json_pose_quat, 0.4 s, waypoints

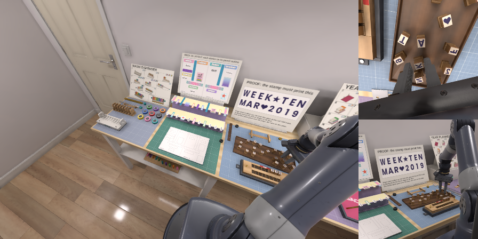R 514 -278 40, 1 0 -100, 91 42 1, 24. Base. Camera 17 180 686, 65 24 -72, 35 -94 0
{"arm": {"position": [0.514, -0.278, 0.040], "rotation": [0.002, 0.537, 0.843, 0.002], "gripper": 0.024}, "base": [0.000, 0.000, 0.000]}

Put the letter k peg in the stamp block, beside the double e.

{"arm": {"position": [0.514, -0.278, 0.025], "rotation": [0.002, 0.537, 0.844, 0.002], "gripper": 0.000}}
